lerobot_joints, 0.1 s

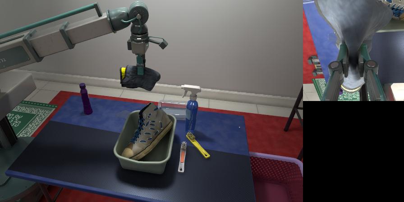R joints -16 105 113 140 0 -105 16, 712 190 340, 0 0 -100, 0 -100 0, 12. Torso joints 341. Camera 950 -634 812, -19 78 -59, 97 22 -2
{"j1.pos": -16.0, "j2.pos": 105.2, "j3.pos": 112.9, "j4.pos": 139.9, "j5.pos": 0.0, "j6.pos": -105.1, "j7.pos": 15.9, "grip.pos": 13, "t1.pos": 341.2}

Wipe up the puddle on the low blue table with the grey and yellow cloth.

{"j1.pos": -20.7, "j2.pos": 105.7, "j3.pos": 90.6, "j4.pos": 117.2, "j5.pos": 0.3, "j6.pos": -105.7, "j7.pos": 20.8, "grip.pos": 7, "t1.pos": 341.2}
